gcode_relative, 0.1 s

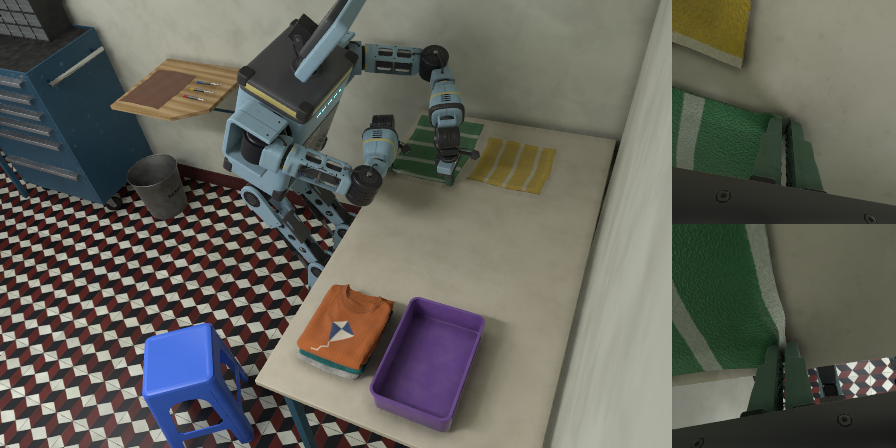R 284 149 795, 0 12 -99, 1 -99 -12, 4. L 511 144 796, -1 11 -99, 2 -99 -11, 6. Base. Camera 998 -1267 2118, -41 58 -70, 88 46 -13

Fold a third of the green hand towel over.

T1 G91 G1 X0.0 Y0.0 Z0.0 A0.0 B0.0 C0.0 S0.0
T2 G91 G1 X0.0 Y0.0 Z0.0 A0.0 B0.0 C0.0 S0.0
